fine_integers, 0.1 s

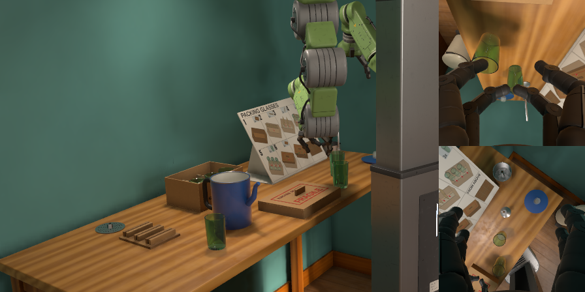R 490 -292 375, 35 -23 -91, -55 -84 -1, 126, tips 18 -74 147, 18 74 147, -18 74 147, -18 -74 147. L 359 -33 150, 18 -40 -90, 92 39 1, 61, tips 18 38 146, 18 -40 147, -18 -9 141, -18 10 141. Base. Camera -1169 1215 640, 85 -47 -23, -50 -87 -7
48999,-29237,37459,28338,-8510,6240,12610,1842,-7387,14666,1842,7371,14671,-1842,7370,14671,-1842,-7369,14672,35856,-3347,15033,15152,22793,-3434,6140,1810,3771,14648,1842,-3969,14660,-1842,-945,14074,-1842,953,14100,0,0,0

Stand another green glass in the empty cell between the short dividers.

49012,-29208,37471,28340,-8506,6244,12610,1842,-7381,14669,1842,7362,14674,-1842,7362,14675,-1842,-7362,14675,33359,-7927,15202,13767,23321,-3391,6084,1805,3748,14645,1842,-3937,14658,-1842,-947,14046,-1842,944,14053,1,3,-2
